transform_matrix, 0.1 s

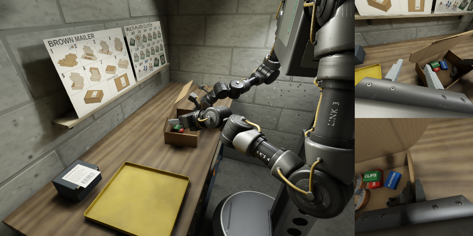R 484 -188 65, 71 7 -70, 10 -99 0, 9. L 469 136 200, 82 -37 -43, -47 -87 -15, 57. Base. Camera 245 743 604, 30 -80 -52, -94 -33 -3
right matrix: 0.701 0.104 0.706 0.484 0.075 -0.995 0.072 -0.188 0.709 0.003 -0.705 0.065; gripper: 0.009
left matrix: 0.318 -0.474 0.821 0.469 -0.329 -0.867 -0.374 0.136 0.889 -0.151 -0.432 0.200; gripper: 0.057
base: 0.000 0.000 0.000

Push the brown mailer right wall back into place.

right matrix: 0.710 0.008 0.704 0.451 0.004 -1.000 0.008 -0.181 0.704 -0.002 -0.710 0.064; gripper: 0.006
